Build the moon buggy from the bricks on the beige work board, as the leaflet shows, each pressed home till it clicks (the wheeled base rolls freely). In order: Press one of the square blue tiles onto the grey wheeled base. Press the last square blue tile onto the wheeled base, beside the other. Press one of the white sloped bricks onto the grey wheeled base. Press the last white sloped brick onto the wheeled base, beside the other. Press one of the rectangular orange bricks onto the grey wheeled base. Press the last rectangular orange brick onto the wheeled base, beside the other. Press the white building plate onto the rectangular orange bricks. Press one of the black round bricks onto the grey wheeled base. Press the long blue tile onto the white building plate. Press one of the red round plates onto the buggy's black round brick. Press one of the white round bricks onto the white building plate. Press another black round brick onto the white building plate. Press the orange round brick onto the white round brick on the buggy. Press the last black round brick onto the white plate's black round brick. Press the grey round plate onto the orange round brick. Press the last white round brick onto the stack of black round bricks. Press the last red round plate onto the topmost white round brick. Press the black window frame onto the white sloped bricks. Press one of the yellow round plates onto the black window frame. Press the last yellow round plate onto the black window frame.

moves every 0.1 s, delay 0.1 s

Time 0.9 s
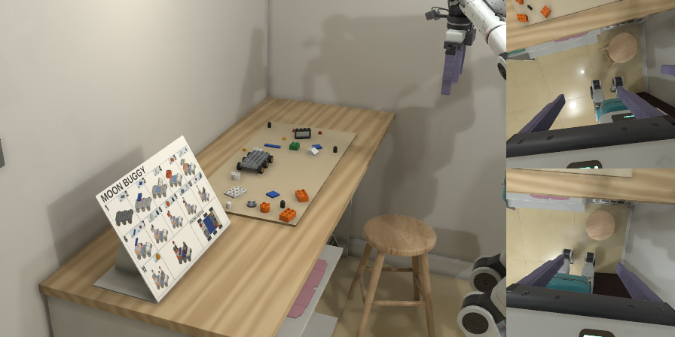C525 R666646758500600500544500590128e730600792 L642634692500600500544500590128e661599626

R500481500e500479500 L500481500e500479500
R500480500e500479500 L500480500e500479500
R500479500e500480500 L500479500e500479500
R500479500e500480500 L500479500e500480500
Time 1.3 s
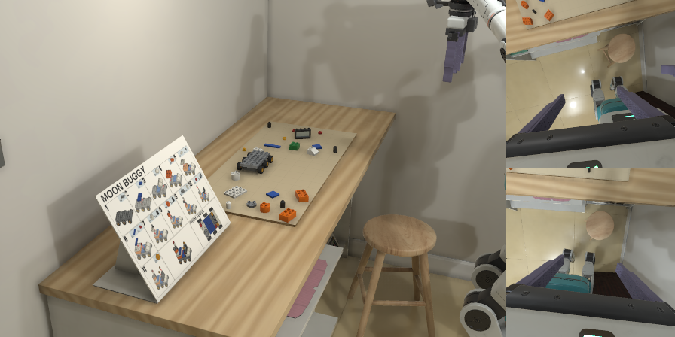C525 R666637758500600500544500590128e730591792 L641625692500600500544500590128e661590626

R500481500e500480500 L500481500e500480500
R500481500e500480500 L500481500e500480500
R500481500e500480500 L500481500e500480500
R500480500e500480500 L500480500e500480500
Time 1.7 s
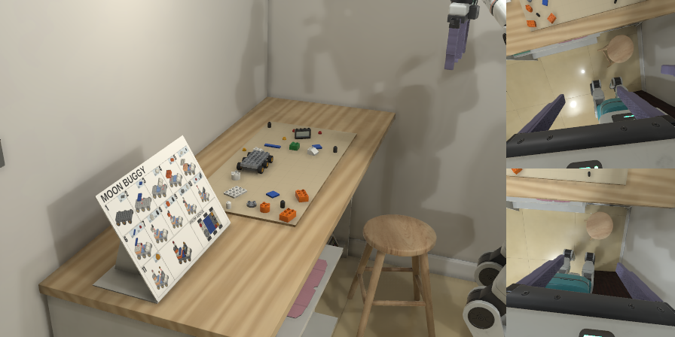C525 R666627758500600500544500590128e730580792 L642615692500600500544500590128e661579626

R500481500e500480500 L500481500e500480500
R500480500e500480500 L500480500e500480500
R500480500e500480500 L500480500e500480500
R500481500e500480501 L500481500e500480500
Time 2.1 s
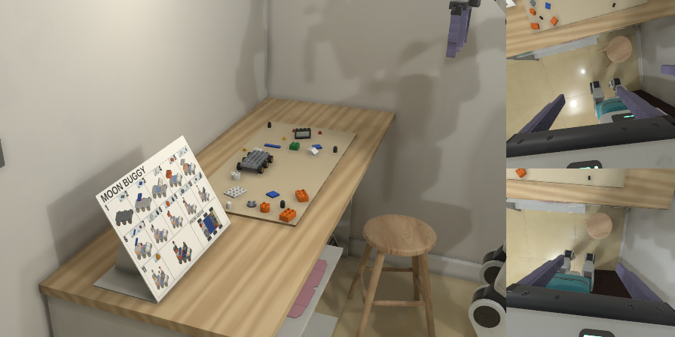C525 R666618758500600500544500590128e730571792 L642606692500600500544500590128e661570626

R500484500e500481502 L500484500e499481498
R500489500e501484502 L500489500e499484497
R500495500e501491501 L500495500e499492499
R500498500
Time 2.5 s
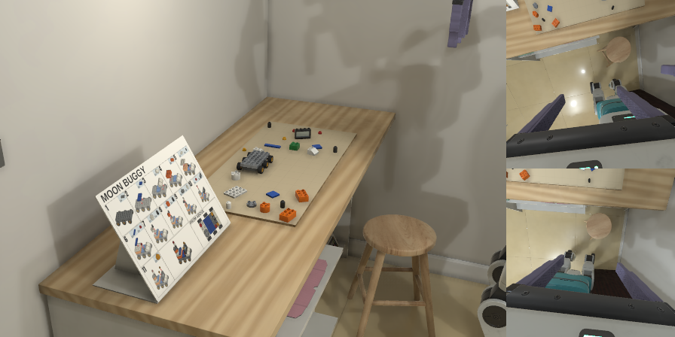C525 R666613758500600500544500590128e730565792 L642601692500600500544500590128e661564626

hold
hold
hold
B500500502
B498500510
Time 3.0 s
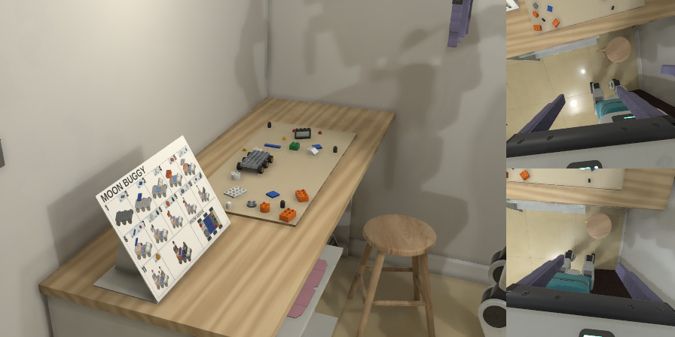C525 R666613758500600500544500590128e730564792 L642601692500600500544500590128e661563626

B496500520
B496500522
hold
B500500503
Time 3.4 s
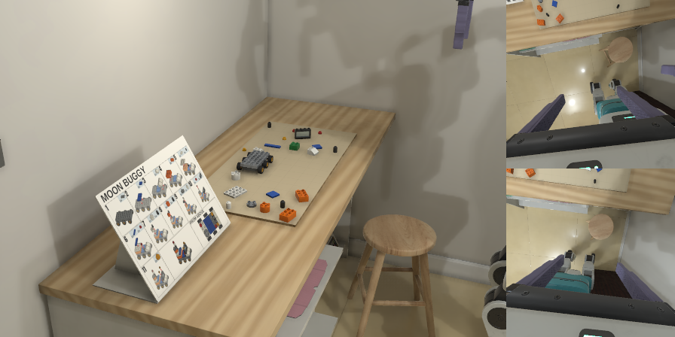C525 R664613753500600500539500592128e727564791 L643601686500600500539500592128e665563622

B500500501
B499500503
B499500505
B499500507
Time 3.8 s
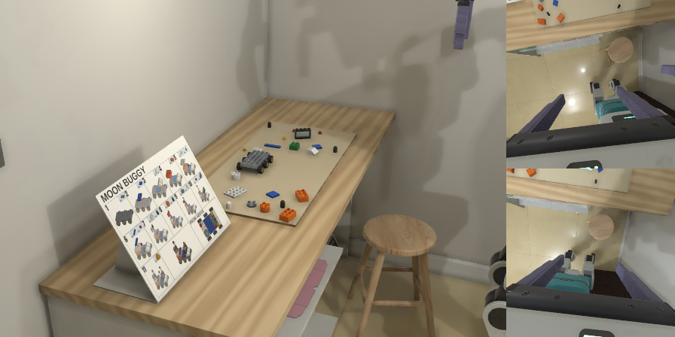C525 R664613753500600500539500592128e726564791 L643601686500600500539500592128e666563621

B499500508
B498500509
B498500511
B498500512
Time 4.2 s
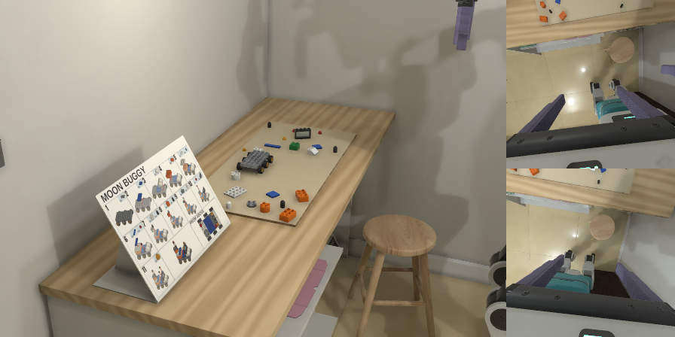C525 R663613751500600500536500593128e724564791 L644601683500600500536500593128e668563619

B498500513
B498500513
B498500514
B497500515
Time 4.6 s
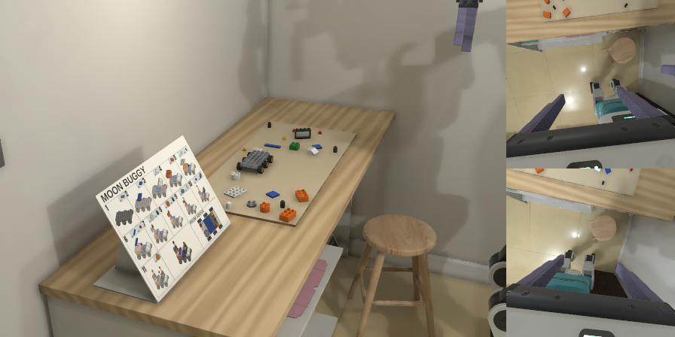C525 R662613748500600500533500595128e721564790 L645601679500600500532500595128e672563616

B497500516
B497500517
B497500517
B497500517
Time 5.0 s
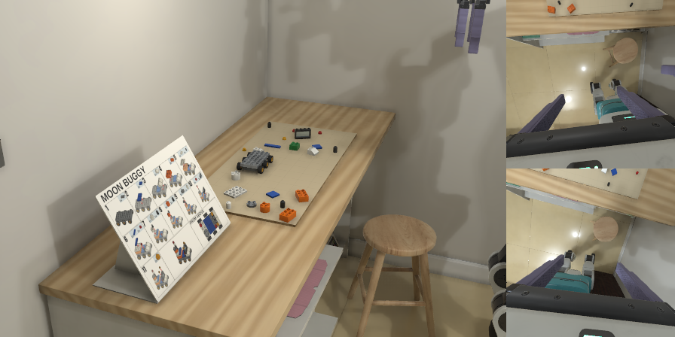C525 R660613743500600500527500596128e717564788 L648601673500600500527500596128e679563612

B497500517
B497500517
B497500517
B497500517
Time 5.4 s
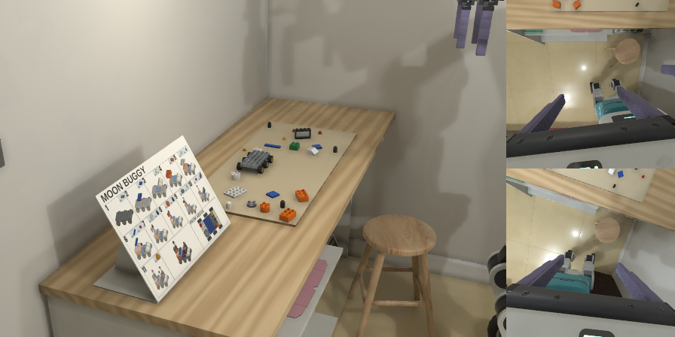C525 R659613739500600500523500597128e714564787 L650601669500600500522500597128e683563609

B497500517
B497500516
B498500515
B498500514
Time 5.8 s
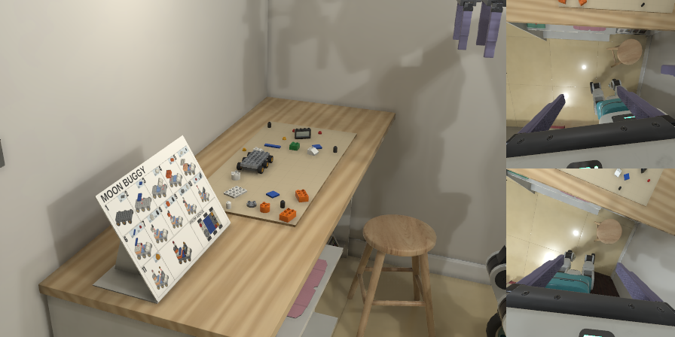C525 R658613734500600500518500598128e710564785 L653601664500600500517500598128e689563606

B498500513
B498500512
B498500512
B498500511
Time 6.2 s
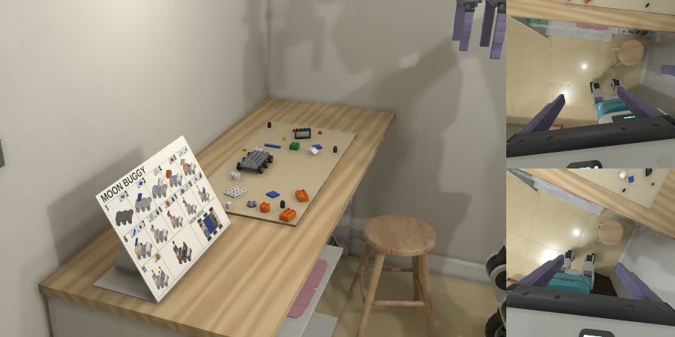C525 R657613730500600500513500599128e707564783 L655601660500600500513500599128e694563603

B498500509
B498500507
B499500506
B500500505
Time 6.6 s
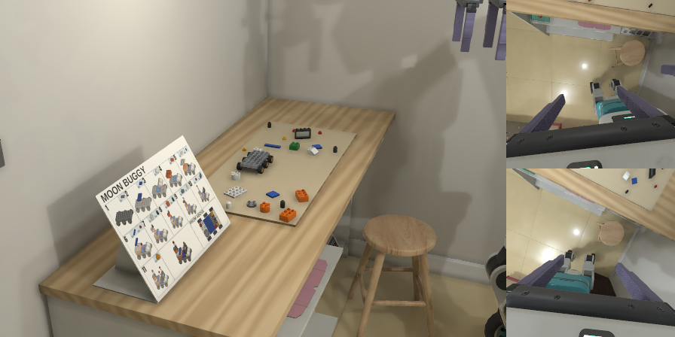C525 R657613728500600500511500599128e706564782 L656601658500600500511500599128e697563602

B500500503
B499500502
hold
hold
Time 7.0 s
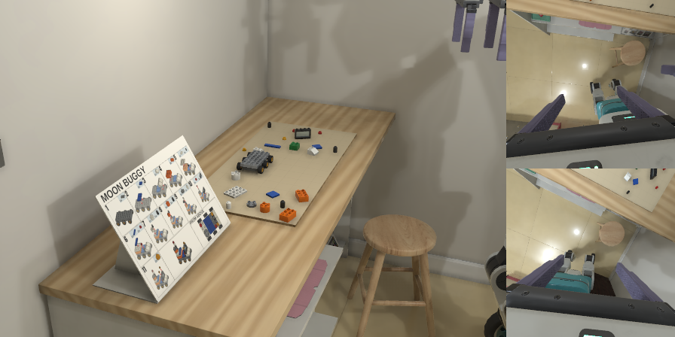C525 R657613727500600500510500599128e705564782 L657601657500600500510500600128e698563602

hold
hold
hold
hold
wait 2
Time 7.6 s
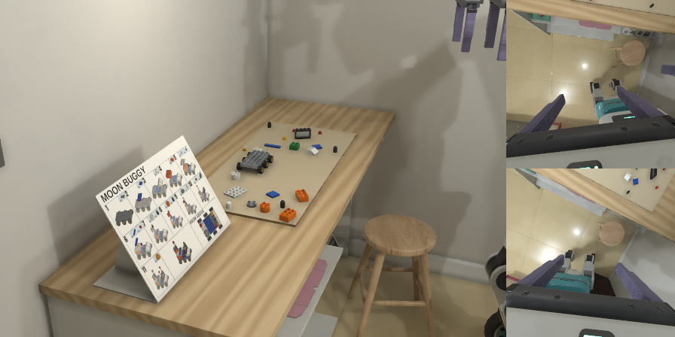C525 R657613727500600500510500599128e705564782 L657601657500600500510500600128e698563602

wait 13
B500500503
B500500512
B501500525
R500500499 L500500499 B501500538
B502500550
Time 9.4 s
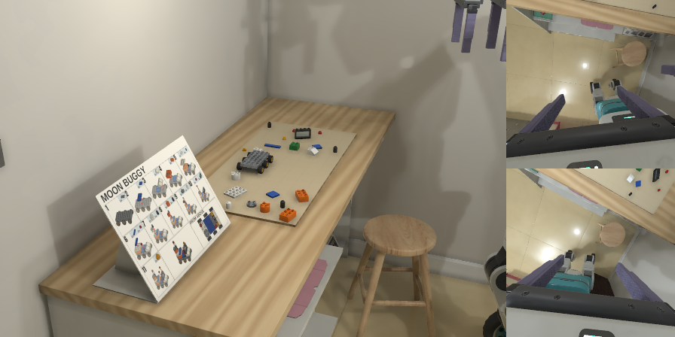C525 R655613723500600500505500600128e698564779 L659601653500600500504500600128e704563599

R500500499 B502500559
L501500499 B502500566
R500500499 B502500571
B502500572
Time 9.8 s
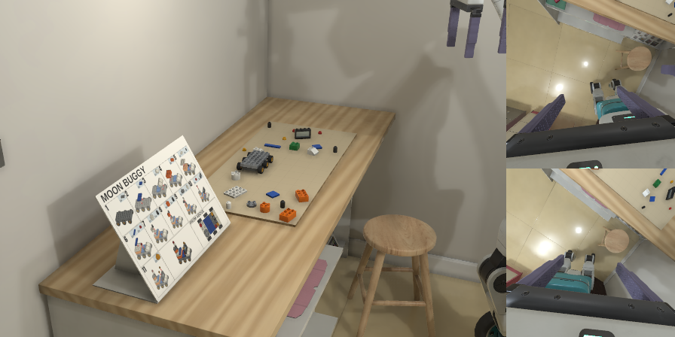C525 R650613708500600500489500599128e686564772 L665601639500600500488500599128e717563594

B502500570
B502500566
B502500560
B502500550
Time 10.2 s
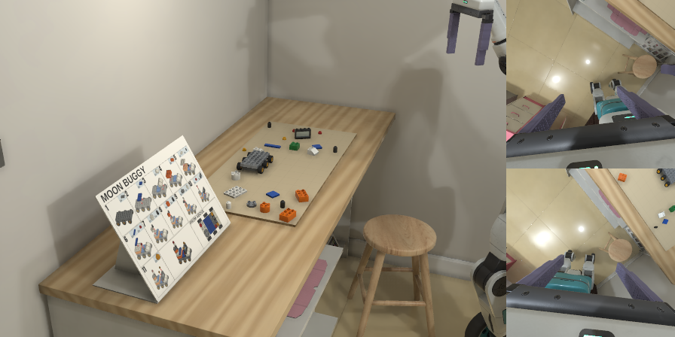C525 R648613685500600500465500594128e666564754 L679601622500600500465500594128e743563590

B502500539
L499500501 B501500526
R499500501 B500500512
R500500502 L499500501 B503500501
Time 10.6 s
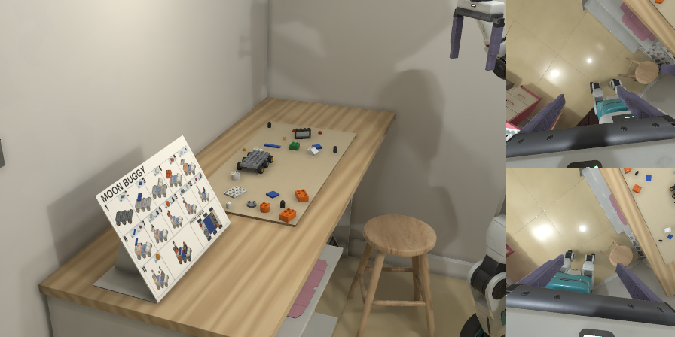C525 R649613675500600500455500589128e660564747 L687601616500600500455500589128e751563591

B511500494
B522500488
B532500483
B541500479
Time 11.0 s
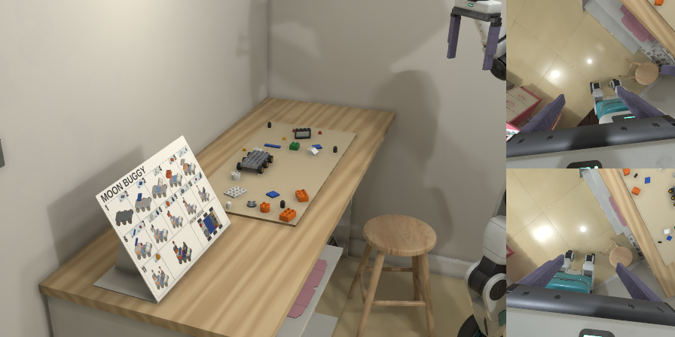C525 R645613675500600500457500590128e657564747 L681601615499600500457500590128e745563589

B548499476
B555498472
B560498469
B563498467
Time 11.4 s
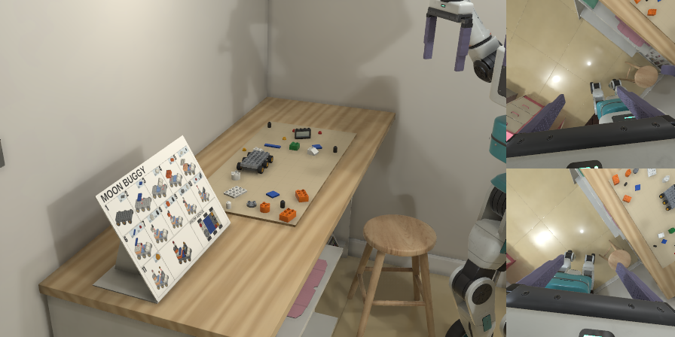C525 R621613673500600500465500594128e637564744 L652601610500600500465500594128e709563577

R499500500 L499500500 B565498466
B566498466
B565498467
B562498468
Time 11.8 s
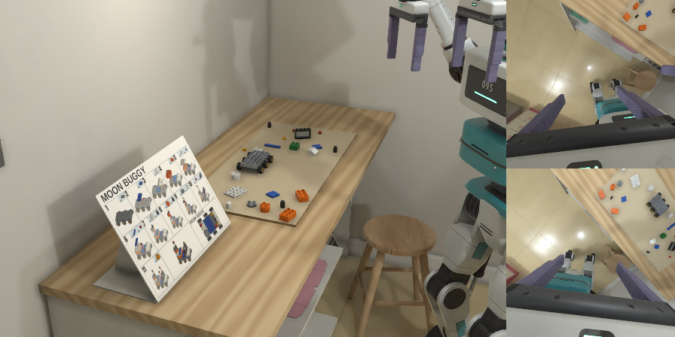C525 R593613674500600500475500597128e616564742 L617601608500600500475500597128e670563570

B557498470
B551499473
B545499477
B537499481
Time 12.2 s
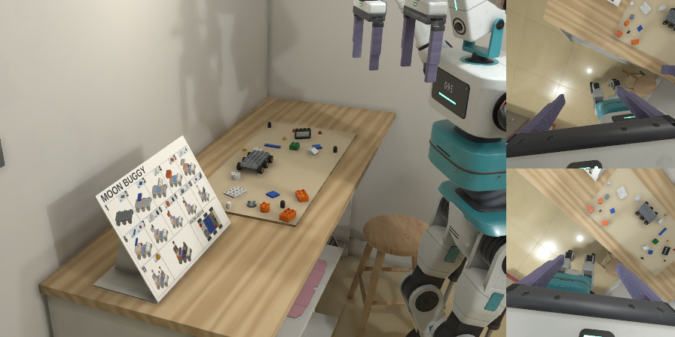C525 R572613677500600500483500599128e603564743 L590601609500600500483500598128e645563567

B528500485
B518500490
B508500496
B508500502
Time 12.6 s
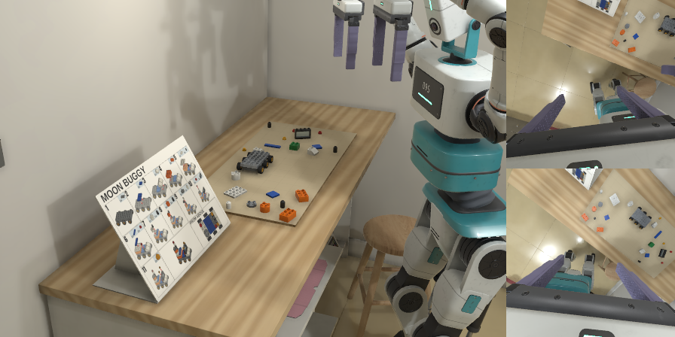C525 R559613680500600500488500599128e594564744 L574601611500600500488500599128e627563566

B520500509
B536501514
B547501518
B549501518
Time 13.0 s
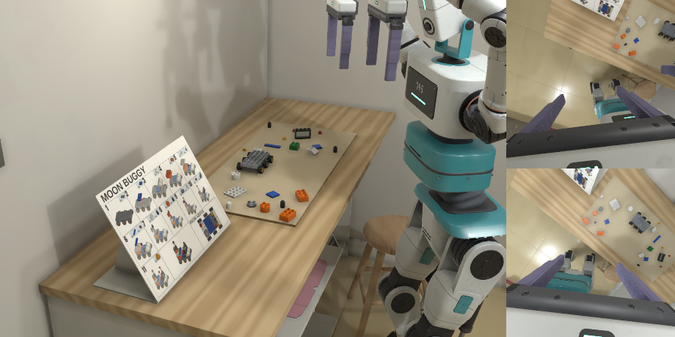C525 R552612677499600500485500599128e584564741 L569600608499600500485500599128e621563564

B541500516
B527500510
hold
hold
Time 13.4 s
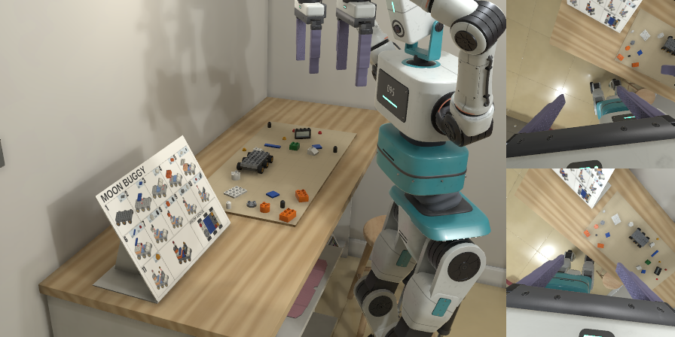C525 R531613669500600500481500598128e562564735 L551601601500600500480500598128e607563560

hold
hold
L498501499
hold
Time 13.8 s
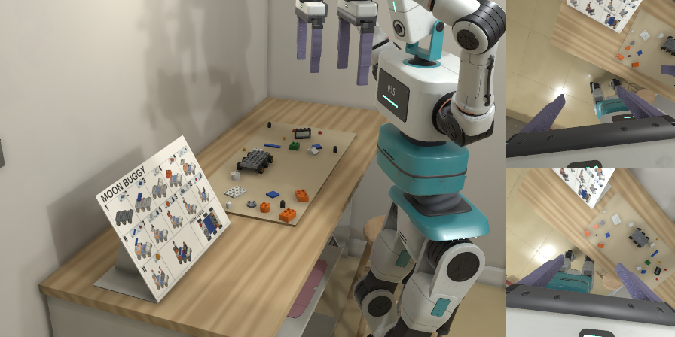C525 R533613669500600500481500598128e563564735 L553601602500600500481500598128e608563561

hold
hold
hold
hold
